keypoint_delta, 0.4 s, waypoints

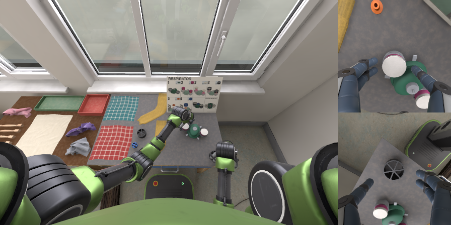R 310 782 193, 0 100 0, -77 0 -64, 92, tips 0 -55 145, 12 54 146, -12 54 147. L 124 816 408, 0 100 0, 89 0 46, 72, tips 0 45 145, 12 -44 147, -12 -44 147. Base. Head 0 57. Camera 1633, 0 84 54, 100 0 0

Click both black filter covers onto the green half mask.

R500500500503500503496500497t500500500i500500500m500500500 L485447508503500500496499495t500500500i500500500 B500500500
